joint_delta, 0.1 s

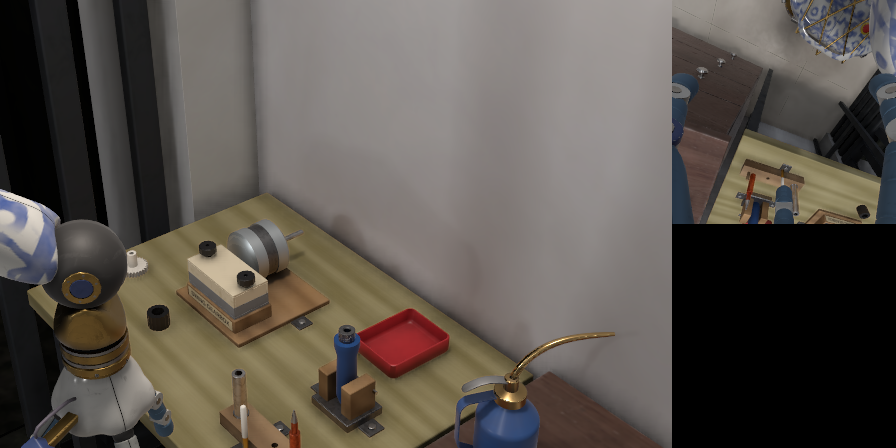R joints -13 -7 -40 129 -5 57 -114, 318 -146 168, 0 0 -100, 0 100 0, 142, tips 0 -82 147, 71 41 147, -71 41 147. Torso joints 429. Base. Camera 74 -891 950, 47 70 -55, 83 -56 0

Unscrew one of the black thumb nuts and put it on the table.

R500501500500501500500500 B540500500
